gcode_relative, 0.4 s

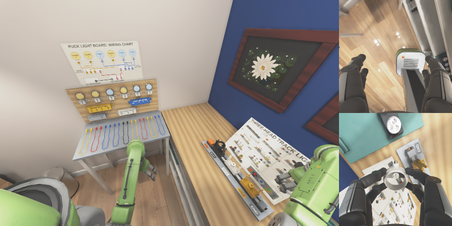R 436 -486 189, 0 -1 -100, -11 99 -1, 37, tips 20 -25 145, 18 28 146, -18 28 146, -18 -26 146. L 390 243 78, 0 0 -100, 0 -100 0, 126, tips 18 74 147, 18 -74 147, -18 -74 147, -18 74 147. Base. Camera 116 18 794, 77 17 -62, 22 -98 0

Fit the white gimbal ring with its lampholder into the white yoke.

T1 G91 G1 X55.9 Y79.9 Z-1.3 A0.3 B-0.1 C12.1 S23.0
